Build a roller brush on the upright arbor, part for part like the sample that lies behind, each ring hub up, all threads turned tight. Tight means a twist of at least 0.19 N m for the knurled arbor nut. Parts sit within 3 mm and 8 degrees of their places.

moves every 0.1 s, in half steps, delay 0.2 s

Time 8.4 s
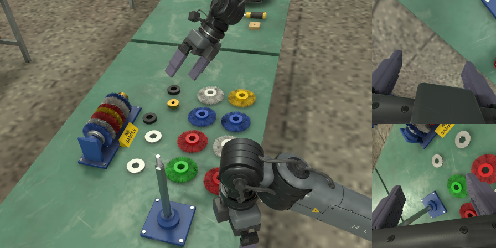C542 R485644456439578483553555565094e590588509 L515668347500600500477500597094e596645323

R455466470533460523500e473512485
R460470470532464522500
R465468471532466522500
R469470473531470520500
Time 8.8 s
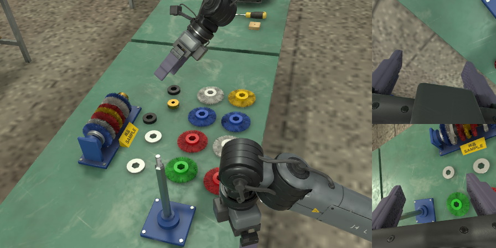C542 R475637450432571482519542589094e584592505 L515668347500600500477500597094e596645323

R470470474529474517500
R473474475527476515500
R475474478525478515500e483498490
R480478482521482512500e483492490
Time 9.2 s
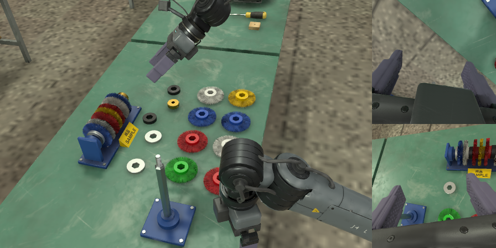C542 R468630444426565481494521598094e579594502 L515668347500600500477500597094e596645323

R484480484517486510500e487500492
R487484485515488507500e486504490
R490488490511490505500
R494492495508494504500
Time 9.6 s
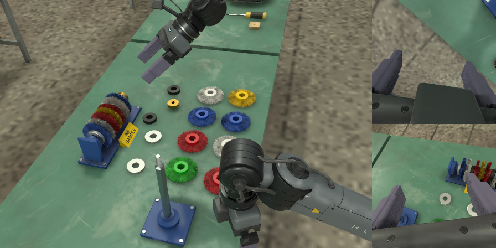C542 R464626440423561481480505598094e575594500 L515668347500600500477500597094e596645323

hold
hold
R494522499 L500500500499500503500
R489546498500500500496
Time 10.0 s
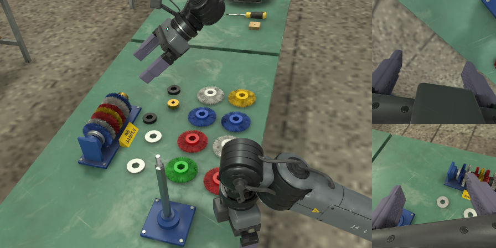C542 R462624438423560481476500597094e574594499 L515668347500600500477500597094e596645323

R487570495 L500500500499500503500
R484586494498500501494 L499500498498500504500
R481594496 L499500498498500504500
R479598495500500500494 L500500500499500503500
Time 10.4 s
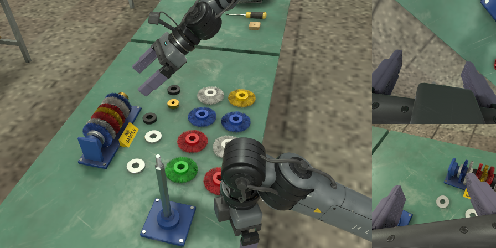C542 R460636438423561481476500597094e573598498 L514668347498600500477500597094e597645322

R479598495 L497500499501500504500
R479598495 L497500499499500506500
R479600495500502500500
R479598495500502500495 L500500500499500503500
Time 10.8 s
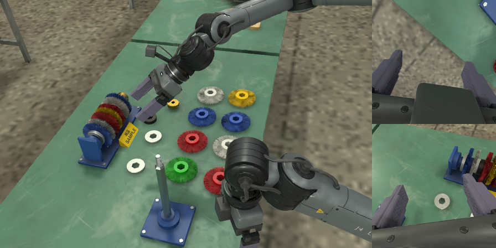C542 R455657437423561481476500597085e572606494 L514668347495600499477500597094e597646322

R481598494 L499500498499500503500
R481598494 L499500498498500504500
R481598494 L500500500499500506500
R481592496499502503496 L500500500
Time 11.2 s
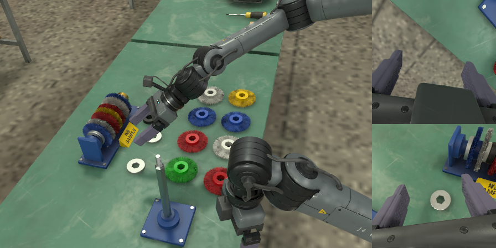C542 R451679435423561481477500597080e569615487 L514668347492600498477500597094e598647321

R485578496 L498500501499500503500
R489558495500500500500 L498500501499500503500
R492530498 L500500500499500503500
hold
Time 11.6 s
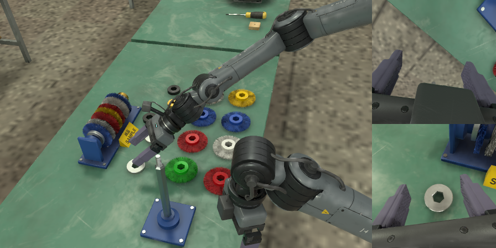C542 R447698434422560482477500597076e566625476 L514668347489599497477500597094e599647320

hold
hold
R494518499
R492534498
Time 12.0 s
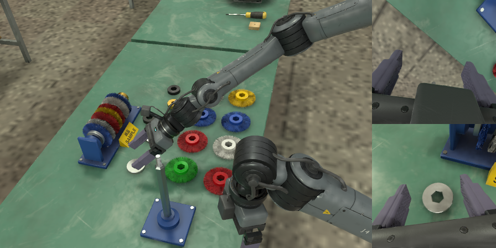C542 R446700434422560482477500597076e565626473 L514668347488599497477500597094e599648320

R493538497 L499500498
R494534499500500500473
R496524501
R498510501
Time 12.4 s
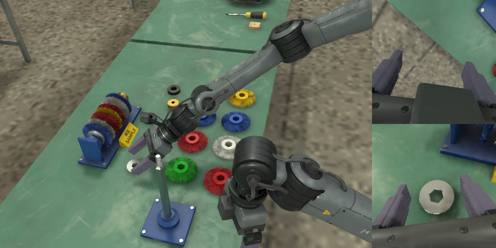C542 R445707434422560481477500597076e563629468 L514668347488599497477500597094e599648320

R500502500
hold
R500500500500500500490
R500500500500500500490
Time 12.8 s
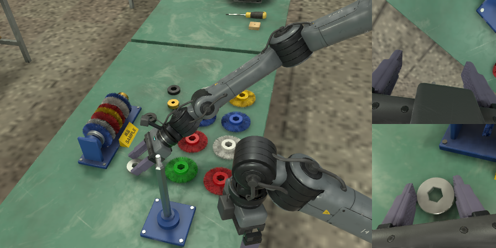C542 R444709434422560481477500597057e562630465 L514668347488599497477500597094e599648320

R500498500500500500490
R502478499
R505454497
R515434487500496500500
R531422471500490500500
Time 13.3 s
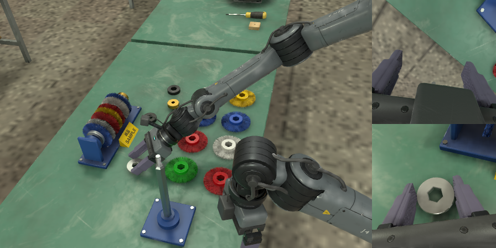C542 R445708434422560482477500597056e563629467 L514668347488599497477500597094e599648320

R545422459500486500500
R553426454500486500500
R554426451500486500500
R552424449500484500500
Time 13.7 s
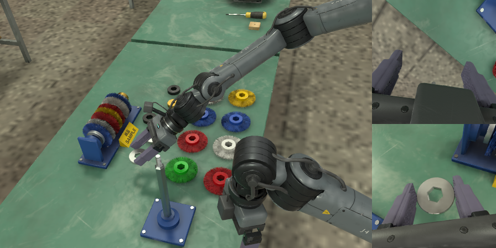C542 R451692428423560477471500596056e567623479 L514668347488599497477500597094e599648320

R552422449499484498500
R554424451499486498500
R555424450500486500500
R554426448500484500500
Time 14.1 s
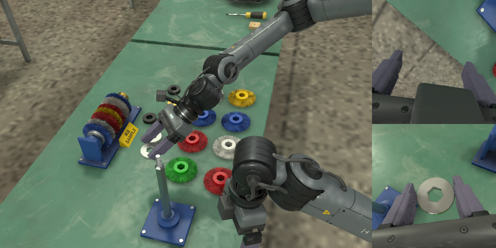C542 R463675418426560469461500592056e571615488 L514668347488599497477500597094e599648320

R552426449500484500500
R552424449500486500500
R554426451499486498500
R550428453499486498500
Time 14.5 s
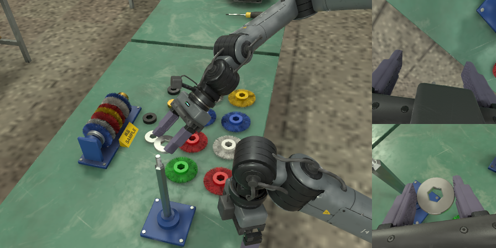C542 R475659407430560461451499587056e572609493 L514668347488599497477500597094e599648320

R542440462500488500500
R531456471500490500500
R517474483
hold
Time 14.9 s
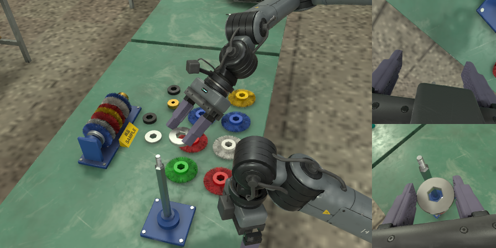C542 R486644397434560455443499582056e571605494 L514668347488599497477500597094e599648320

hold
hold
R483502485
R462502470
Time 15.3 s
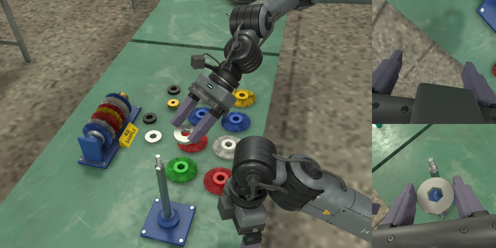C542 R488640395435560453441500581056e571604494 L514668347488599497477500597094e599648320

R446502457
R439502454e454514447
R447502461
R461504471
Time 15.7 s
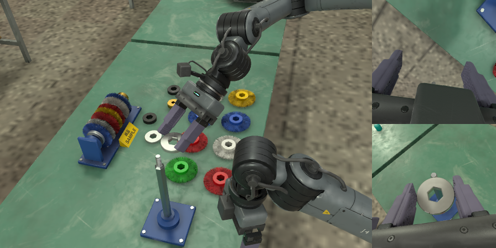C542 R479641388436560453441500581056e565607487 L514668347488599497477500597094e599648320

R480522485
R494538495
R500544500
R501538502498498501500
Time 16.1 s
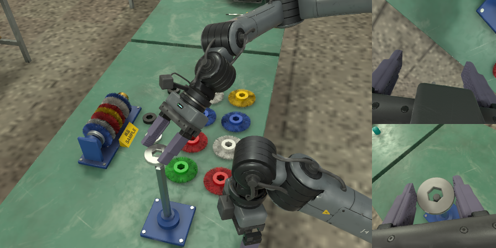C542 R472644383436561453441500581056e558609479 L514668347488599497477500597094e599648320

R500534500
R498534501500500500500
R500548500
R500564500
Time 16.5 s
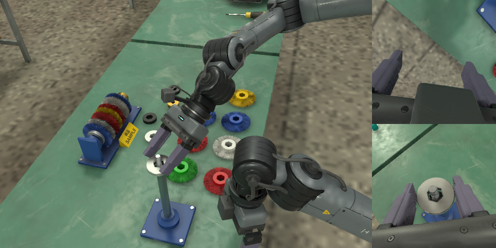C542 R472653383436560452441500580056e560613479 L514668347488599497477500597094e599648320

R500574500
R500580500
R500582500
R500582500
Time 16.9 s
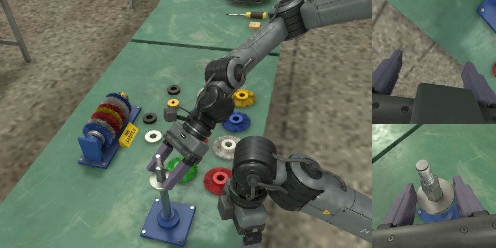C542 R472667383436560453441500580056e562617478 L514668347488599497477500597094e599648320

R500580500
R500580500
R500574500
R500564500
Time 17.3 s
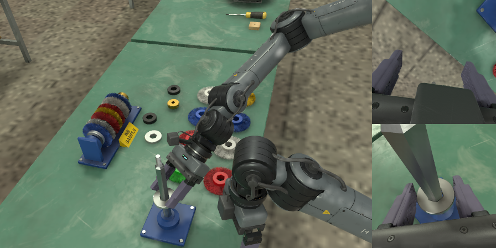C542 R472685383436560453441500580056e564624474 L514668347488599497477500597094e599648320

R500548500
R500532500500500500517
R500516500
hold
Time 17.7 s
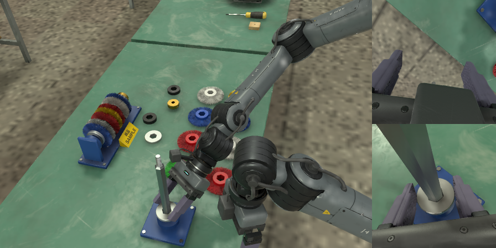C542 R472698383436560453441500580056e565630470 L514668347488599497477500597094e599648320

hold
hold
hold
R519494514
R542486532
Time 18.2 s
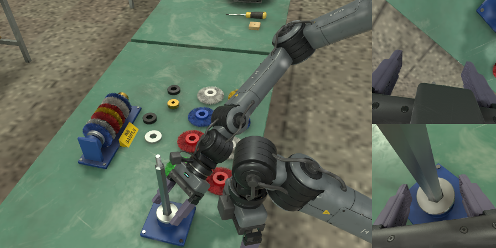C542 R472699383436560453441500580073e565630469 L514668347488599497477500597094e599648320

R559484557500502500500
R562482572500506500500
R551488588500514500500
R534496603500520500497
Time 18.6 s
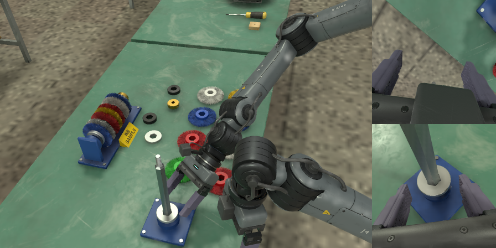C542 R480697389435560453441500581073e570628478 L514668347488599497477500597094e599648320

R522502609500522500500
R517502612500526500500
R514502612500526500500
R512504613500526500500
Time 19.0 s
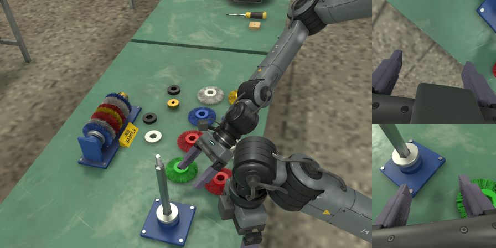C542 R489695411430560462452500588073e580620492 L514668347488599497477500597094e599648320

R513504615500526500500
R515504613500526500497
R516504615501526502500
R516504615501526502500
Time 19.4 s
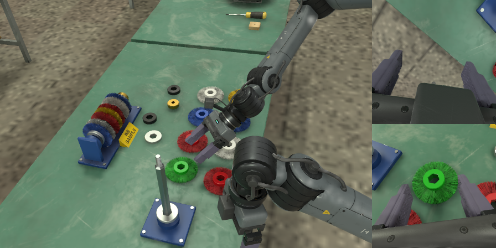C542 R492696436424560477471500596070e588612501 L514668347488599497477500597094e599648320

R517504612500526500500
R517504612500528500500
R517504612500526500500
R516504608500524500497
